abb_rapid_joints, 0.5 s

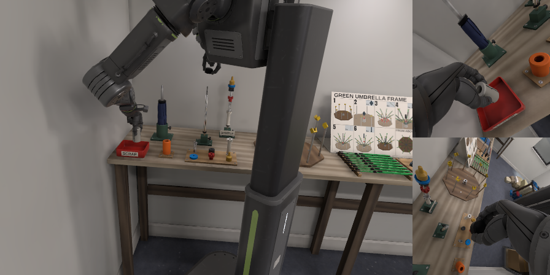R joints 124 39 -140 128 119 -69 -132, 332 -192 361, 21 6 -98, -94 -27 -22, 27, tips 12 20 105, 20 58 105, 5 60 106, -9 36 47, -18 35 42. L joints 38 28 -70 77 54 -37 -11, 502 58 102, 0 0 -100, -59 81 0, 26, tips 13 -18 105, 21 -56 106, 5 -57 105, -9 -35 47, -18 -35 43. Torso joints 921. Base. Camera -380 720 545, 56 -73 -39, -77 -63 6
T_ROB_R: MoveAbsJ [124.0,38.6,-139.7,127.8,119.2,-68.6,-131.9], vmax, fine, tool0;
T_ROB_R: g_MoveTo 26.9;
T_ROB_R: Set_thumb [12.3,19.6,104.7];
T_ROB_R: Set_index [20.5,58.4,105.3];
T_ROB_R: Set_middle [5.3,59.8,105.5];
T_ROB_R: Set_ring [-8.8,35.7,47.0];
T_ROB_R: Set_little [-18.4,35.5,42.5];
T_ROB_L: MoveAbsJ [37.7,27.9,-69.8,77.2,53.5,-36.5,-10.6], vmax, fine, tool0;
T_ROB_L: g_MoveTo 26.3;
T_ROB_L: Set_thumb [13.0,-17.6,104.7];
T_ROB_L: Set_index [20.7,-55.8,105.6];
T_ROB_L: Set_middle [4.6,-57.3,105.3];
T_ROB_L: Set_ring [-8.8,-35.3,47.2];
T_ROB_L: Set_little [-18.3,-35.2,43.0];
Set_torso [921.3];
Set_base [0.0,0.0,0.0];

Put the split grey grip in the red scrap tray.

T_ROB_R: g_MoveTo 12.0;
T_ROB_R: Set_thumb [12.7,31.6,102.3];
T_ROB_R: Set_index [19.7,53.5,104.3];
T_ROB_R: Set_middle [5.2,52.3,103.4];
T_ROB_R: Set_ring [-9.0,36.0,47.0];
T_ROB_R: Set_little [-18.0,35.0,42.9];
T_ROB_L: MoveAbsJ [36.3,23.4,-71.2,66.0,58.3,-30.1,-18.8], vmax, fine, tool0;
T_ROB_L: g_MoveTo 11.5;
T_ROB_L: Set_thumb [13.9,-36.7,99.6];
T_ROB_L: Set_index [18.6,-46.6,102.4];
T_ROB_L: Set_middle [4.6,-47.5,101.6];
T_ROB_L: Set_ring [-9.0,-35.5,46.9];
T_ROB_L: Set_little [-18.0,-35.2,43.0];
Set_base [0.1,-0.1,0.0];
